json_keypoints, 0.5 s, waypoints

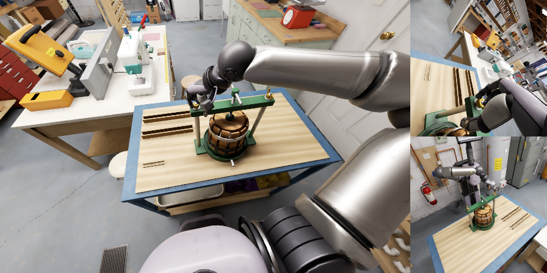R 440 -46 1173, 1 0 -100, 76 65 0, 30, tips 13 8 104, 13 65 105, 6 37 62, -8 33 55. Base. Head -10 56. Camera 120 -14 1489, 55 -10 -83, -17 -98 0
{"arm": {"points": [438.9, -46.1, 1292.6, 420.5, -62.7, 1172.6, 458.7, -30.3, 1172.7], "thumb": [12.6, 8.1, 104.5], "index": [12.9, 65.1, 105.4], "middle": [5.6, 36.5, 62.2], "ring": [-8.3, 33.4, 55.0]}, "base": [0.0, 0.0, 0.000], "head": [-0.174, 0.973]}

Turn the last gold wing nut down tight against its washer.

{"arm": {"points": [475.6, -68.1, 1291.3, 458.2, -88.5, 1171.2, 493.9, -48.0, 1171.3], "thumb": [12.6, 8.4, 104.3], "index": [12.9, 73.0, 105.5], "middle": [5.6, 36.5, 62.4], "ring": [-8.3, 34.3, 53.4]}, "base": [0.0, 0.1, 0.000], "head": [-0.175, 0.973]}
